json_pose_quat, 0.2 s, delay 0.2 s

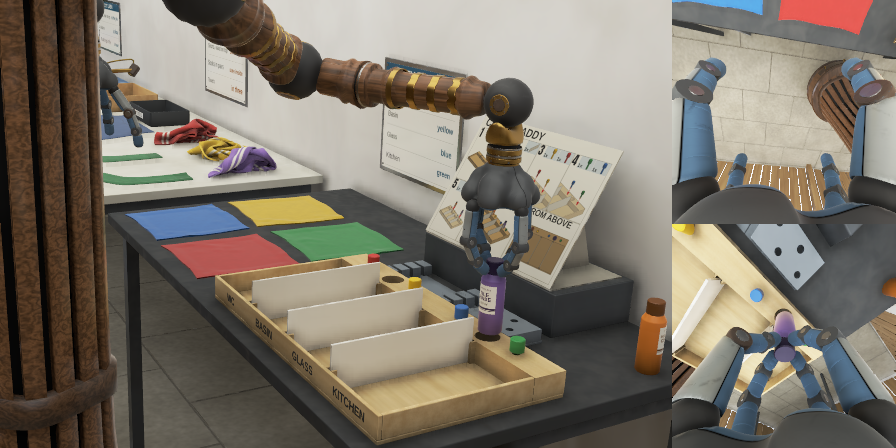R 516 -529 1009, 0 0 -100, -47 -88 0, 24, tips 0 -20 179, 22 0 178, 0 24 179, -23 0 179. L 465 426 1109, 0 0 -100, 42 -91 0, 195, tips 0 110 179, 110 0 179, 0 -110 179, -110 0 179. Base. Camera -902 -1104 1521, 81 52 -29, 55 -84 3
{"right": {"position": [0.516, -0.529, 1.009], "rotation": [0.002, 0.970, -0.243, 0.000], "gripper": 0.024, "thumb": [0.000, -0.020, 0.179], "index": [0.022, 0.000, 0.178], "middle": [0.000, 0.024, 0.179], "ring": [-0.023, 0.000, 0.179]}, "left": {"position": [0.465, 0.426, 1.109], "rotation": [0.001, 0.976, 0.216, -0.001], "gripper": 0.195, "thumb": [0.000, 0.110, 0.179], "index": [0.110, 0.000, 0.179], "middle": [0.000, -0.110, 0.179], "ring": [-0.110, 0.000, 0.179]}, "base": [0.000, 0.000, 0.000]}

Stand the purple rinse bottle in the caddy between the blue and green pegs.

{"right": {"position": [0.517, -0.527, 1.001], "rotation": [-0.004, 0.970, -0.242, 0.000], "gripper": 0.010, "thumb": [0.000, -0.002, 0.169], "index": [-0.003, 0.000, 0.163], "middle": [0.000, -0.004, 0.163], "ring": [0.004, 0.000, 0.164]}}
